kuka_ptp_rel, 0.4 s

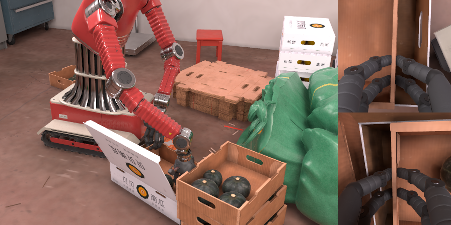R joints 70 41 -65 48 65 -50 -149, 627 -471 110, 9 -4 -99, -91 41 -10, 0, tips 18 -6 145, 18 9 146, -18 9 146, -18 -6 146. L joints 67 -7 -97 63 46 -51 55, 370 -205 111, -10 -34 -94, -91 41 -5, 0, tips 18 6 145, 18 -9 146, -18 -9 146, -18 6 146. Torso joints 6. Camera 984 -1733 1132, -29 84 -45, 95 33 0

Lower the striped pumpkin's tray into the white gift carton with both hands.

R: PTP_REL {A1 0.03, A2 -4.38, A3 0.77, A4 -8.62, A5 1.61, A6 2.70, A7 -5.19}
R: SET_index({index_x 1.0, index_y -0.9, index_z -1.8})
R: SET_middle({middle_x 1.0, middle_y 0.5, middle_z 0.7})
L: PTP_REL {A1 -1.66, A2 -1.99, A3 0.17, A4 -6.45, A5 1.14, A6 3.19, A7 -3.80}
